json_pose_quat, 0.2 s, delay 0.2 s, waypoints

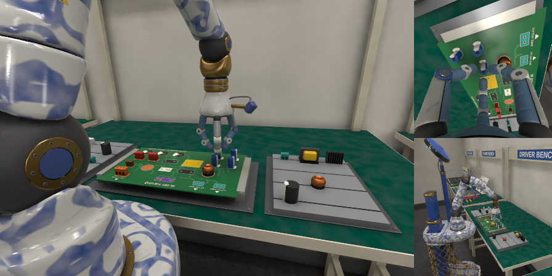R 450 37 85, 0 0 -100, -91 42 0, 24, tips 0 -21 145, 17 10 145, -17 11 145. Base. Camera 10 -267 299, 75 58 -33, 60 -80 -4
{"arm": {"position": [0.450, 0.037, 0.085], "rotation": [0.002, -0.539, 0.842, -0.001], "gripper": 0.024, "thumb": [0.000, -0.021, 0.145], "index": [0.017, 0.010, 0.145], "middle": [-0.017, 0.011, 0.145]}, "base": [0.000, 0.000, 0.000]}

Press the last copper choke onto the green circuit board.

{"arm": {"position": [0.460, -0.004, 0.094], "rotation": [-0.001, -0.503, 0.864, 0.002], "gripper": 0.037, "thumb": [0.000, -0.026, 0.146], "index": [0.022, 0.013, 0.146], "middle": [-0.022, 0.013, 0.146]}}
